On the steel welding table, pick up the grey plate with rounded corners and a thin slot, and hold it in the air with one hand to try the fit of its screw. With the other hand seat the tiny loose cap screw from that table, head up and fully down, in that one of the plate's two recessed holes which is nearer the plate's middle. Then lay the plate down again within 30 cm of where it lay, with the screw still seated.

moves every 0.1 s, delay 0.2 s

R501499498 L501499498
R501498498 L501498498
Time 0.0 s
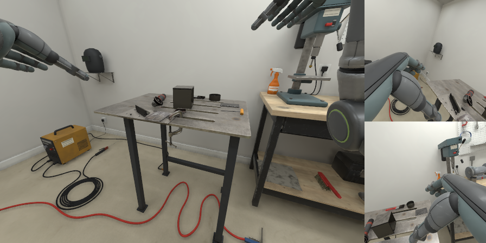C522 R561468373459561567569472567114t518487647i525624648m505625649r485625645l467623622e591523309 L423499344522551583585533458114t518513647i525376648m505376649r485375645l467377622e362486243 E521522

R501496498e500498500 L500495498e500496502
R501492498e500494501 L500492499e500493503
R501487498e500490501 L500487499e499488503
R500483499e500485501 L501483499e500483502
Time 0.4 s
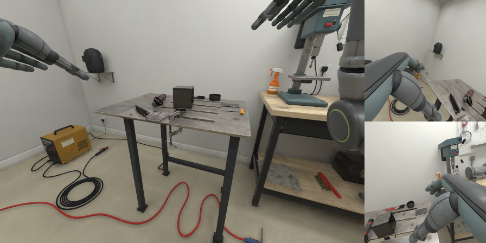C522 R561468373459562567569472567114t518487647i525624648m505625649r485625645l467623622e591523309 L423498344522551583585533458114t518513647i525376648m505376649r485375645l467377622e362486243 E521522

R501479498e500481501 L501479498e500478502
R501475498e500477501 L501475498e500474502
R501471498e500473500 L500471498e501472501
R501468499e499470499 L500467498e502471499
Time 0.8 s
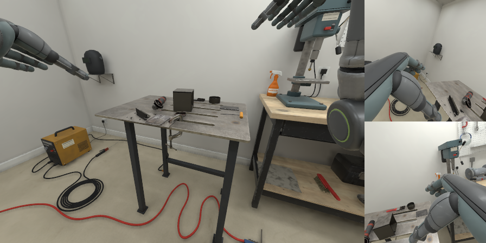C522 R561468373459562567569472567114t518487647i525624648m505625649r485625645l467623622e591524309 L423498344522551583585533458114t518513647i525376648m505376649r485375645l467377622e362487243 E521522

R500467498e499469499 L501466498e503471498
R500467498e499470499 L501467498e502471499
R501470498e499472500 L501470499e501471501
R501472498e500474500 L501472499e500472503
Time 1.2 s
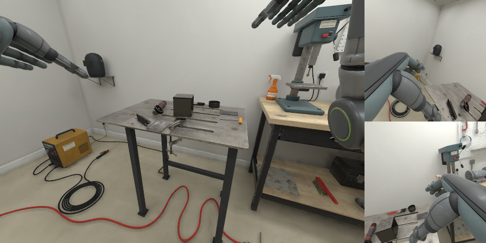C522 R561467373459562567569472567114t518487647i525624648m505625649r485625645l467623622e591523309 L423497344522551583585533458114t518513647i525376648m505376649r485375645l467377622e363487242 E521522

R501472499e500475501 L501472499e500472503
R501472498e500474501 L501472498e500472502
R501471498e499473500 L500471498e500472502
R500472498e500474501 L500472498e500472502
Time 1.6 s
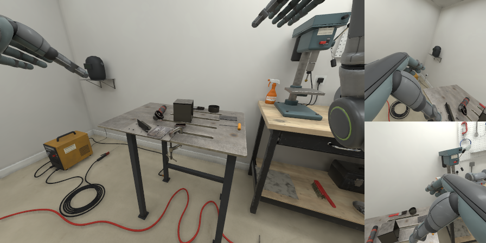C522 R561466373459562567569472567114t518487647i525624648m505625649r485625645l467623622e591523309 L423497344522551583585533458114t518513647i525376648m505376649r485375645l467377622e363487242 E521522

R501471498e499473500 L500471498e500472502
R501472498e500474501 L501472499e500472502
R501471498e500473500 L501471498e501472501
R501472498e500474500 L501471498e501472501
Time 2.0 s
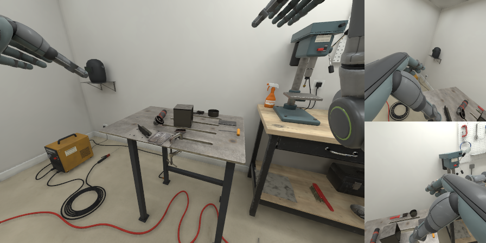C522 R561466373459562567569472567114t518487647i525624648m505625649r485625645l467623622e591523309 L423497344522551583585533458114t518513647i525376648m505376649r485375645l467377622e363487242 E521522

R501472498e499474501 L501472498e501472502
R500473498e500475501 L501473498e500472503
R500471498e499474501 L501472499e500471503
R500472498e500474501 L500471499e500471503
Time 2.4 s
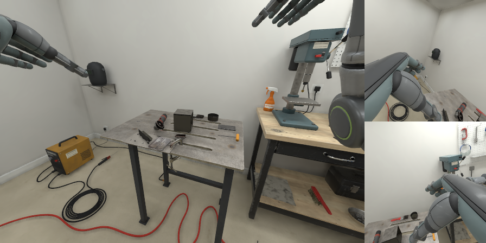C522 R561466373459562567569472567114t518487647i525624648m505625649r485625645l467623622e591523309 L423497344522551583585533458114t518513647i525376648m505376649r485375645l467377622e363487242 E521522

R501470498e500472500 L500470498e501471502
R501471498e500473500 L501471498e500472502
R501472498e500474500 L501472498e500472502
R501472498e500474500 L501471498e501472502
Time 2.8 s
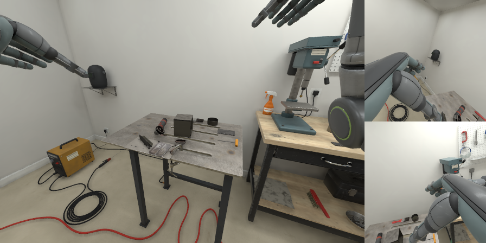C522 R561466373459562567569472567114t518487647i525624648m505625649r485625645l467623622e590523309 L423497344522551583585533458114t518513647i525376648m505376649r485375645l467377622e363487242 E521522

R501472498e500475501 L501472498e500472502
R501471498e500474500 L501471498e500472502
R501471498e500473500 L501471498e501472502
R501472498e500475501 L500472498e500472503
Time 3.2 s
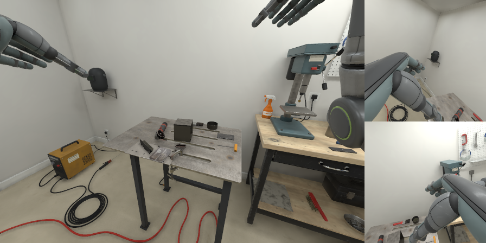C522 R561466373459562567569472567114t518487647i525624648m505625649r485625645l467623622e591522309 L423497344522551583585533458114t518513647i525376648m505376649r485375645l467377622e363486242 E521522

R501471498e500473500 L500471498e501471502
R501472498e500474501 L501471498e500472502
R501472498e500474501 L501472498e500472502
R501472498e500474501 L501472498e500472502
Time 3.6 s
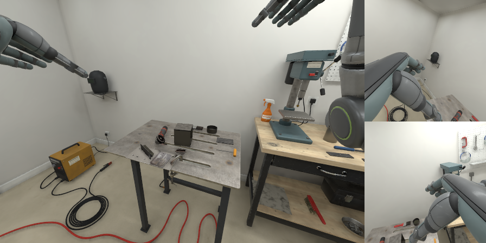C522 R561466373459562567569472567114t518487647i525624648m505625649r485625645l467623622e591523309 L423497344522551583585533458114t518513647i525376648m505376649r485375645l467377622e363487242 E521522

R501472498e499474501 L501472498e500472503
R501471498e499474501 L501471498e501471502
R501472498e499474501 L501471498e500471503
R501471498e500473501 L501471498e500471502
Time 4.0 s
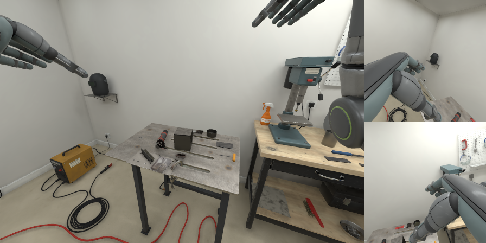C522 R561466373459562567569472567114t518487647i525624648m505625649r485625645l467623622e591523309 L423497343522551583585533458114t518513647i525376648m505376649r485375645l467377622e363487242 E521522

R501472497e500474501 L501471498e500471503
R501474498e500476501 L500473498e499472504
R501477498e500479502 L500477498e498474507
R500481498e500483502 L501481498e498478506
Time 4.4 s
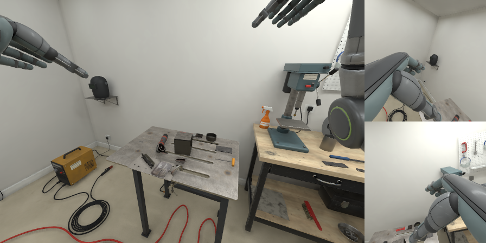C522 R561466373459562567569472567114t518487647i525624648m505625649r485625645l467623622e591523309 L423497343522551583585533458114t518513647i525376648m505376649r485375645l467377622e363487242 E521522

R500486498 L501486498e499483504
R501491498 L501490498e501489502
hold
hold
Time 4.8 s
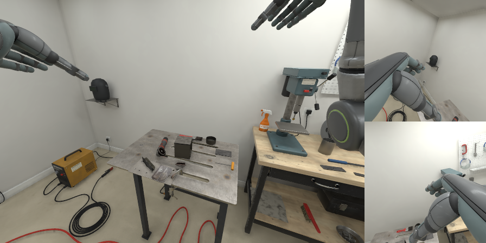C522 R561468373459562567569472567114t518487647i525624648m505625649r485625645l467623622e591524309 L423499343522551583585533458114t518513647i525376648m505376649r485375645l467377622e362486243 E521522

hold
hold
hold
E503512
E509536
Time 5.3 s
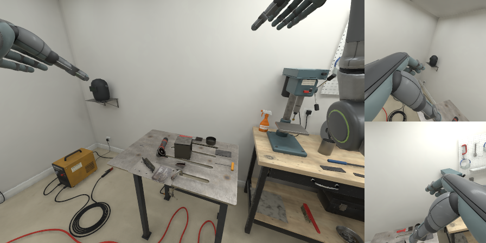C522 R561468373459562567569472567114t518487647i525624648m505625649r485625645l467623622e591524309 L423499343522551583585533458114t518513647i525376648m505376649r485375645l467377622e362486243 E521522

E515562
E518575
E516565
hold
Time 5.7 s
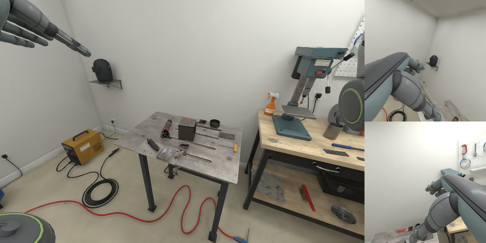C532 R567464372462562569571472564114t518487647i525624648m505625649r485625645l467623622e594520306 L428495348525551582583533455114t518513647i525376648m505376649r485375645l467377622e363482249 E524532

hold
hold
hold
hold
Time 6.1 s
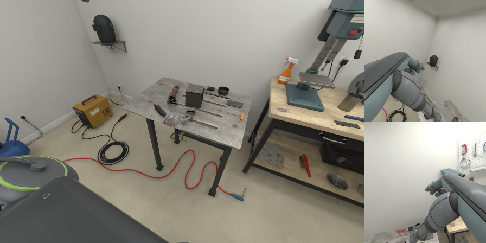C542 R574460370465562571574472561114t518487647i525624648m505625649r485625645l467623622e598515304 L434491353529551581581533451114t518513647i525376648m505376649r485375645l467377622e364478258 E526542

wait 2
Lm500501500
Li498500500m500514501r500508501l500501501
Li496500500m500551484r500538497l502521507
Li494500500m502566456r502571468l506557500
Lm503548448r503561443l508572468
Li497500500m502519464r503531447l506548444
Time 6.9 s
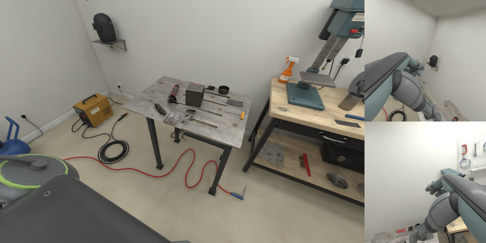C542 R574460370465562571574472561114t518487647i525624648m505625649r485625645l467623622e598515304 L434490353529551581581533451107t518513647i523376648m504400647r485391646l467384626e364478258 E526542

Lm501504485l502515457
Lm500501492l499498481
Lm500500495r500500497l500498495
Rm500499500 Lr500499494l501500496
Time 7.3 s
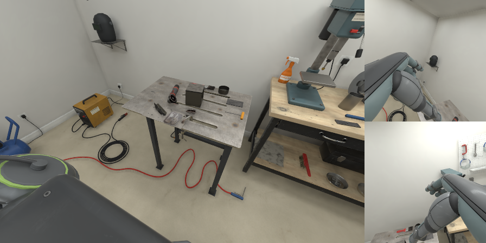C542 R574460370465562571574472561114t518487647i525624648m505625649r485625645l467623622e598515304 L434490353529551581581533451083t518513647i518376648m507448594r488453585l475455578e365478258 E526542

Ri498500500m500486501r500492501l500499501 Lm500500499
Ri495500500m500449484r500462497l502479507 Lr500500498
Ri494500500m502433456r502429468l506443500 Lr500500499
Rm503451447r503439443l508428468
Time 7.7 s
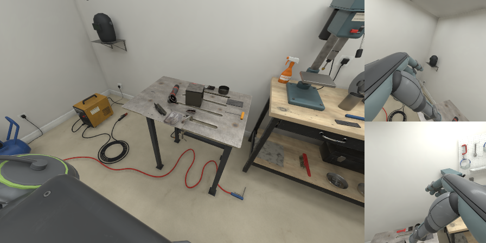C542 R574460370465562571574472561114t518487647i525624648m505620650r485623645l467623623e598515304 L434490353529551581581533451083t518513647i518376648m507448589r488452579l475454571e365478258 E526542

Ri498500500m502482463r502470442l505453446
Rm501496485r501495468l502486454
Rm500499493l500500480
Rm500500495l501500498
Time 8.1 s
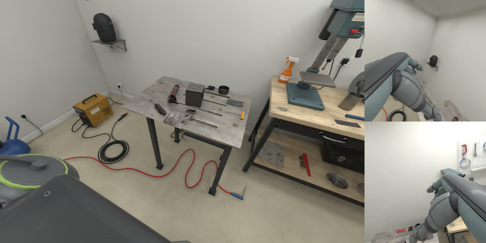C542 R574460370465562571574472561083t518487647i519623648m507552596r488548590l474545593e598515304 L434490353529551581581533451083t518513647i518376648m507448589r488452579l475454571e364478258 E526542

R502502498500499500500t500503501i500497501l501500497 L501502501499501501500t500497501i500507502
R504510498500497499500t500506501i500494501 L501508506496502503500t500494501i500511501
R508519498499495498500t500509501i500491501 L501515513493503505500t500491501i500513501
R511528499498493498500t500510500i500491500 L502521519490504506500t500490500i500510500
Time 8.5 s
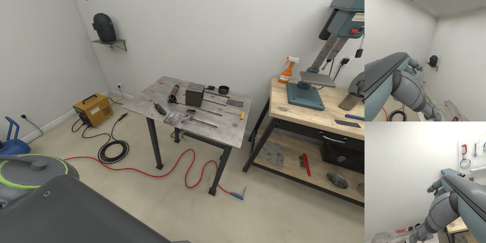C542 R574460370465562571574472561082t518488647i518623648m507552588r488548579l475546574e598515304 L434491353529551581580533450081t518512647i518378648m507448589r488452579l475454571e364478258 E526542

R514535499498491497500t499510500i499491500 L503527524488506508500t500490500i500509500
R516542499498489497500t499510500i499491500 L503532528487507510500t500490500i500510497
R517546498497487497500t500510500i500490500 L503537530486508511500t500490500i500511492
R517549498497487496500t500510496i500489494 L503539532487509512500t500490496i500510486
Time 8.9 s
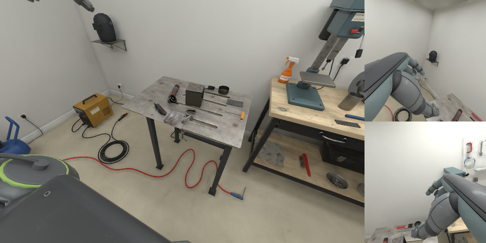C542 R577468370462564567569472566063t518501648i518611649m507552588r488548579l475546571e603523304 L434497359529561574576532444061t518499648i518394649m507448589r488452579l475454571e362481268 E526542

R518550498497486496500t500510489i500489488 L503541532488510512500t500490490i501509484
R518551498497486496500t501510484i501491484 L503542533489511511500t500490484i501508489
R518551498497486496500i502492487 L502542533489511511500t501491484i502508495
R518552498496486496500t501506491i501492493 L502543533490512510500t501491490i501509499
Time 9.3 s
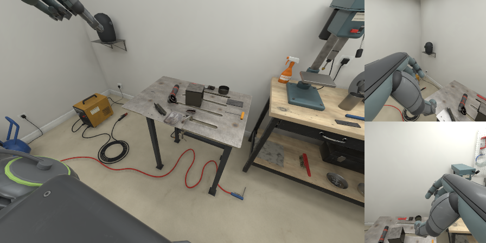C542 R582484370456567559558471576041t518515644i518595643m507552588r488548579l475546571e613537301 L435511369527575560565532431039t518485644i519410634m507448589r488452579l475454571e359488286 E526542

R517548498497487497500t501507495i501491497 L502540529492511510500t501491496i501510500
R515540498497489497500t501510497i501490499 L501534524494510508500t501491499i500505500
R512533498498491498500t501509499i501493500 L500527519496508506500i501505500e497539534
R510528497498493498500i501495501 L500524515496507505500t501494500e498548538
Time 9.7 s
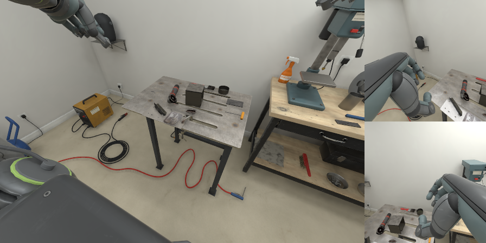C542 R587502370451572549544471585025t519524629i520583630m507552588r488548579l475546571e622551296 L436526380525585547551529419021t520473628i520421630m507448589r488452579l475454571e356502303 E526542

R511532498498492498500t501505500i501496500 L500527518496508505500t500494500i500503500e499546534
R513540500497490497500t500501500i500499499 L500535524495510506500t500497498i501506497m500500498r500500499l500499499
R516547500497488496500t500503498i501492497m500500499r500500498l500500499 L501541528494512507500t500502500i500501500m500499500r500499500l500499500
R517551499497487496500t500498500i500498500m500500501r500500499l501500500 L502543530495514507500t500500501m500500501r500500501
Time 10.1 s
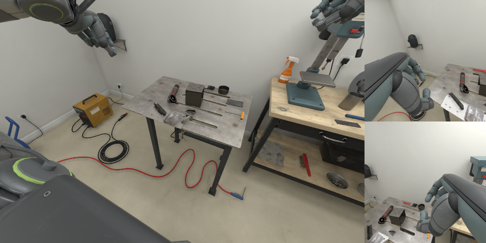C542 R591513369448574543535472590012t520534628i521575630m507552588r488548579l475546571e626559292 L437535387523589540541528413010t521464628i521426630m507448588r488452579l475454571e356514313 E526542

R517552499497486496500t500502500m500500501l501500500 L502544530495514507500t500499500i500501500m500500501r500500501
R517552499497486496500t501502500i500499500 L501545530496514506500t501490496i502510496m500500497r500500497l500500498
R516551499497487496500t501511496i501491496m500500497r500501498l500501498 L501546529496514506500t500499500i500499500m500499500r500500499l500501500
R516551499497487496500t500501500i500501500m500501500r500500501l500500501 L502546529497514506500t500501501m500500501
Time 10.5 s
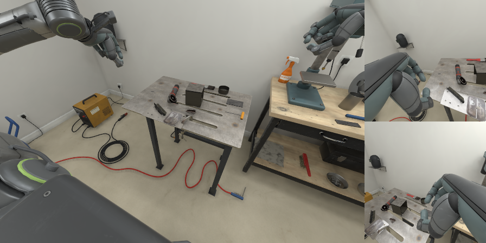C542 R595530369447578532520474595009t520535628i522572629m507551588r488548578l475546571e629570287 L437550396521593530525524406008t521463628i521427629m507448588r488452579l475453571e356529321 E526542

R516552499497487496500t500500501i500502501m500500501r500500501l500500501 L502546528497515505500r500500502
R516553499497487496500t499497502i499506502 L503546528497515505500r500500501
R515552499497487496500t500499501 L503546528498514505500
R515552499497487496500 L503547527498514505500
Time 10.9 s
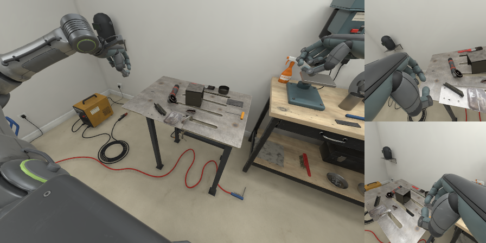C542 R601549369446582520502478597004t521539627i522571629m507552588r488548579l475547571e631581282 L438567408519596521505520402007t521462628i522426629m507448588r488452579l474454571e359553329 E526542

R515552499497486496500 L503547526498514505500
R515552499497486496500 L502548525498514505500
R514552499497487496500 L503548525499514505500
R513552499497487496500 L503548524499514505500
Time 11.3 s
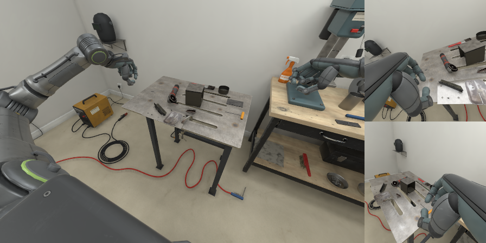C542 R606565369448585510488481597006t521538628i521574629m507552589r488548579l475547571e631585280 L438581416517597515490517402007t521462628i522426629m507448588r488452579l474454571e363567333 E526542

R513552499497487496500 L503549523499514506500
R513553499497487496500 L503549522499514506500
R512553499497487495500 L503550520499513506500
R511553499497487495500 L503550518499513505500
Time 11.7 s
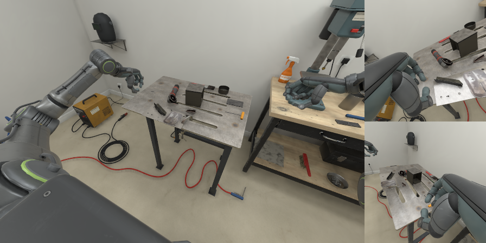C542 R610583369451587499472485595006t521538628i521574629m507552589r488548579l475547571e629589279 L439598424513599510473513405007t521462628i522426629m507448588r488452579l474454571e371582335 E526542

R510550499498488495500 L502548515499513505500
R508546499498489496500 L502545512499512505500
R506540499498490497500 L502540509500511505500
R505534499498491497500 L502534506500509504500
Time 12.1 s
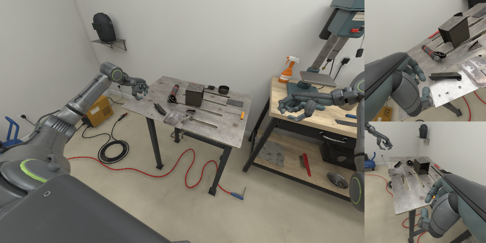C542 R614601368456589489458490590006t521538628i521574629m507552589r488548579l475547571e626591280 L439615431508599506458509410007t521462628i522426629m507448588r488452579l474454571e379594337 E526542

R503528499498493497500 L501528503500508503500
R502523498499494497500 L501523501499506503500
R501516498 L501516500499505502500
R501509498 L501508500
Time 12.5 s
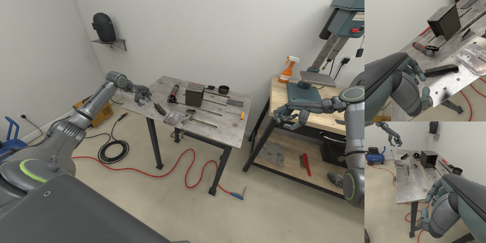C542 R616614368460590482448494585006t521538628i521574629m507552589r488548579l475547571e623590283 L439628434504600504447506415007t521462628i522426629m507448588r488452579l474454571e385600338 E526542

R500503498500499499500
R500500498
L500499498
hold
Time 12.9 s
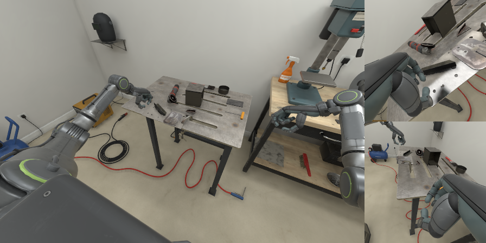C542 R616618368463591480445495583006t521538628i521574629m507552589r488548579l475547571e622590284 L439632434502600503443504418007t521462628i522426629m507448588r488452579l474454571e387602338 E526542

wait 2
R500498497 L501497498
L501497497
R501498497
hold
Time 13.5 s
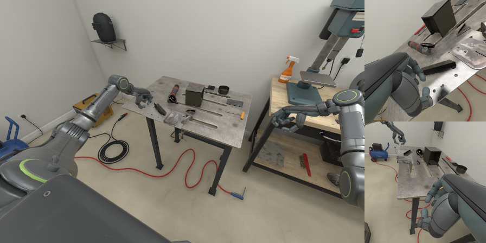C542 R616618368463591480445496583006t521538628i521574629m507552589r488548579l475547571e622590284 L439633434502600503443504418007t521462628i522426629m507448588r488452579l474454571e387602338 E526542

L500498498
hold
hold
L509507497501501500500
L516516495501502500500
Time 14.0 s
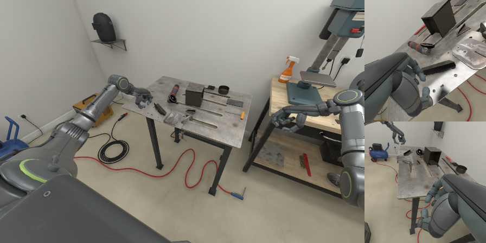C542 R617618368463591480445496583006t521538628i521574629m507552589r488548579l475547571e622590284 L439632434502600503443504418007t521462628i522426629m507448588r488452579l474454571e387602338 E526542

L520527494500503500500
R500499498 L517530495
L511529497500502500500
L506525498
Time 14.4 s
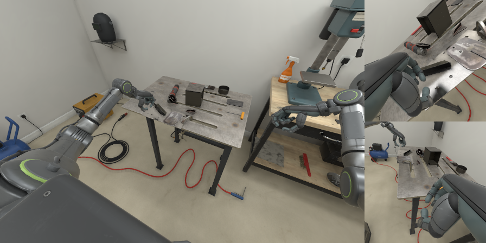C542 R617618368463591480445496583006t521538628i521574629m507552589r488548579l475547571e622590284 L445640433502600503441504419007t521462628i522426629m507448588r488452579l474454571e391608337 E526542

L502519498
L501514498
L501510498
L500507498
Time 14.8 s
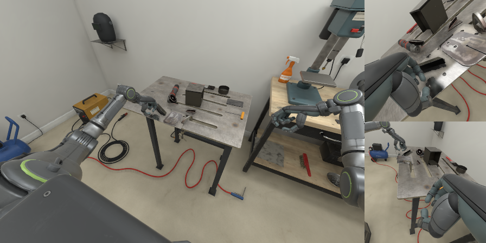C542 R616618368463591480445496583006t521538628i521574629m507552589r488548579l475547571e622590284 L446647433503600503440504420007t521462628i522426629m507448588r488452579l474454571e393611336 E526542

L500505498
L500503499
hold
L500501499
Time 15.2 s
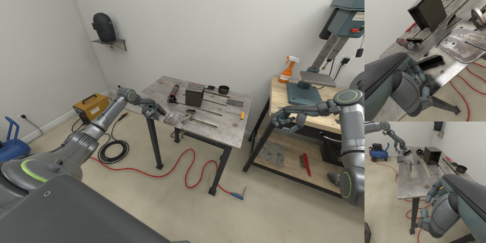C542 R616618368463591480445496583006t521538628i521574629m507552589r488548579l475547571e622590284 L446650432502600504440504420007t521462627i522426629m507448588r488452579l474454571e394613335 E526542

Lt500500501
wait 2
L500500499t500497501i500503501
Lt500496501i500504501
Li500505500
Lt500497500i501505500
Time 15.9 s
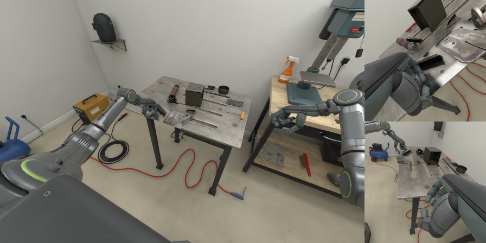C542 R616618368463591480445496583006t521538628i521574629m507552589r488548579l475547571e622590284 L446650433502600504440504420004t521460628i522428630m507448588r488452579l474454571e394613335 E526542

L500500498t500497500i501505500
Li501505500
Lt500497500i500505500
Lt500497500i499500500
